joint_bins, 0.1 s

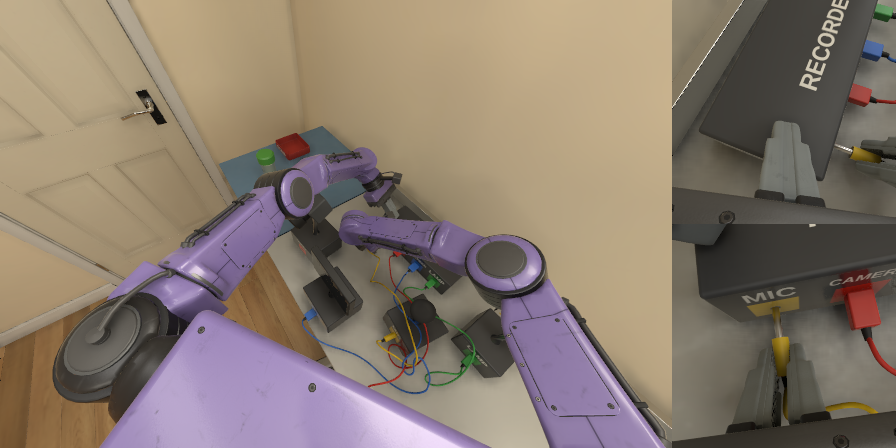R joints 88 -15 52 62 -82 -82 -37, 546 57 36, 44 -27 -85, -52 -85 0, 12. L joints 88 0 28 30 36 -77 85, 638 33 94, -10 -65 -75, -94 31 -14, 0. Torso joints 823. Base. Camera 117 28 709, 54 22 -81, 38 -92 0

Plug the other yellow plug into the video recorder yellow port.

128 128 128 128 128 128 128 0 128 128 128 129 128 128 128 0 128 128 128 128
